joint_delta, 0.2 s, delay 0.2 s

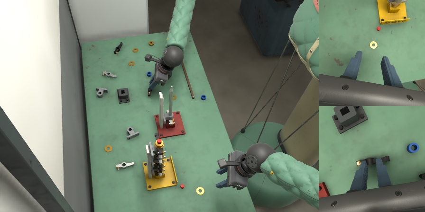R joints 52 47 -85 111 30 -75 -93, 698 -207 815, 42 -11 -90, -25 -97 1, 19. L joints 93 75 -127 133 43 -48 -125, 565 348 941, 40 -15 -90, -34 -94 0, 40. Torso joints 820. Base. Camera 856 728 1981, -12 -56 -82, -98 20 0

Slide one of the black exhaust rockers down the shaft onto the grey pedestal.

R528459563340938420302577 L500500500500499500500500 B500500500
